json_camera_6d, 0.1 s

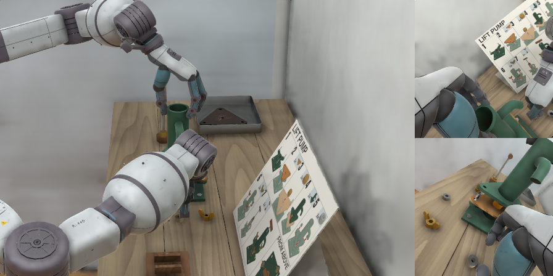R -59 176 1752, -1 89 46, -4 -46 89, 24, tips 24 27 133, 25 89 135, 9 54 93. L -76 -76 1802, -2 91 41, -99 -8 12, 47, tips 22 -23 153, 34 -90 155, 8 -91 155. Base. Camera 944, 1 -90 -43
{"right": {"position": [-0.059, 0.176, 1.752], "rotation": [-0.999, 0.012, -0.043, -0.044, -0.463, 0.885], "gripper": 0.024, "thumb": [0.024, 0.027, 0.133], "index": [0.025, 0.089, 0.135], "middle": [0.009, 0.054, 0.093]}, "left": {"position": [-0.076, -0.076, 1.802], "rotation": [-0.142, 0.401, -0.905, -0.990, -0.076, 0.121], "gripper": 0.047, "thumb": [0.022, -0.023, 0.153], "index": [0.034, -0.090, 0.155], "middle": [0.008, -0.091, 0.155]}, "base": [0.000, 0.000, 0.000]}

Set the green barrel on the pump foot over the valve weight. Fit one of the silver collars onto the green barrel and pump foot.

{"right": {"position": [-0.061, 0.175, 1.751], "rotation": [-0.999, 0.014, -0.043, -0.044, -0.464, 0.885], "gripper": 0.024, "thumb": [0.024, 0.027, 0.133], "index": [0.025, 0.089, 0.135], "middle": [0.009, 0.054, 0.092]}, "left": {"position": [-0.077, -0.081, 1.799], "rotation": [-0.142, 0.401, -0.905, -0.990, -0.075, 0.122], "gripper": 0.033, "thumb": [0.025, -0.056, 0.145], "index": [0.032, -0.073, 0.150], "middle": [0.008, -0.074, 0.149]}, "base": [0.000, 0.000, 0.000]}
